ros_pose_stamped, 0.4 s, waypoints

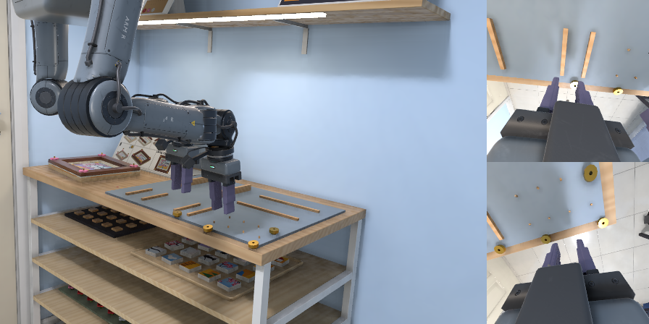R 307 -183 86, 13 0 -99, 10 -100 2, 35. L 319 36 85, 0 0 -100, 13 -99 0, 35. Base. Camera -344 -1041 402, 63 76 -18, 78 -63 6
right_pose: {position: {x: 0.3074, y: -0.1830, z: 0.0862}, orientation: {x: 0.997, y: 0.048, z: 0.064, w: 0.005}}
right_gripper: {position: 0.0347}
left_pose: {position: {x: 0.3188, y: 0.0357, z: 0.0847}, orientation: {x: -0.998, y: -0.066, z: -0.002, w: 0.002}}
left_gripper: {position: 0.0347}
base: {forward: 0.0000, left: 0.0000, turn_left: 0.000}

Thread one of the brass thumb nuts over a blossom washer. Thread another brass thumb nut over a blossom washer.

right_pose: {position: {x: 0.3255, y: -0.2587, z: 0.0846}, orientation: {x: 0.936, y: 0.339, z: 0.093, w: 0.012}}
left_pose: {position: {x: 0.2915, y: 0.0059, z: 0.0641}, orientation: {x: -0.992, y: -0.126, z: -0.001, w: 0.001}}
base: {forward: 0.0000, left: 0.0002, turn_left: 0.000}
